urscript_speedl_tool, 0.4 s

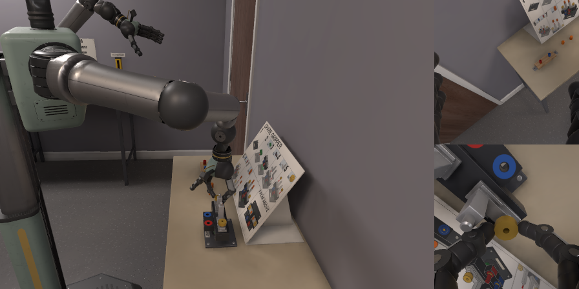R 23 551 808, -3 100 3, -83 -4 55, 22, tips 0 -21 145, 23 93 137, 0 19 146, -23 95 136. L -296 130 1352, 80 57 -20, -47 38 -80, 126, tips 0 76 145, 23 -74 147, 0 -74 147, -23 -74 147. Camera 657, 1 41 91, 100 -3 0

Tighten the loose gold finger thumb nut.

speedl(in_tool([0.001, 0.001, 0.001, -0.01, 0.04, -1.00]), a=5) # right
rq_move(199) # right
set_thumb([0.000, -0.009, 0.001]) # right
set_index([0.000, 0.000, 0.000]) # right
set_middle([0.000, 0.005, 0.001]) # right
set_ring([0.000, 0.001, -0.002]) # right
speedl(in_tool([0.000, 0.000, 0.000, 0.00, 0.00, 0.00]), a=5) # left
rq_move(0) # left
set_thumb([0.000, 0.000, 0.000]) # left
set_index([0.000, 0.000, 0.000]) # left
set_middle([0.000, 0.000, 0.000]) # left
set_ring([0.000, 0.000, 0.000]) # left
